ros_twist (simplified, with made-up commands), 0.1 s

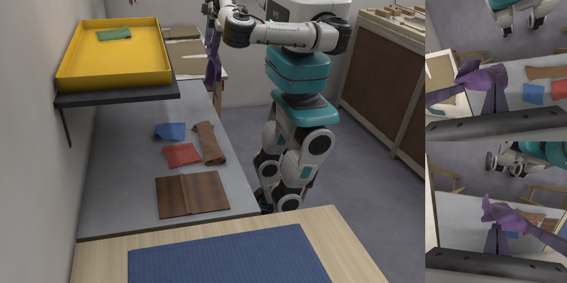R 343 -264 285, 20 28 -94, -4 96 27, 2. L 346 -137 284, 9 -28 -96, 5 96 -27, 2. Base. Camera 657 1172 756, -19 -80 -56, -97 22 1

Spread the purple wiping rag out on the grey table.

right_twist: {linear: {x: -0.016, y: -0.127, z: 0.000}, angular: {x: 0.00, y: 0.00, z: 0.00}}
right_gripper: {position: 0.000}
left_twist: {linear: {x: -0.022, y: -0.124, z: -0.001}, angular: {x: -0.02, y: -0.12, z: 0.03}}
left_gripper: {position: 0.000}
cmd_vel: {linear: {x: 0.000, y: 0.000}, angular: {z: 0.00}}
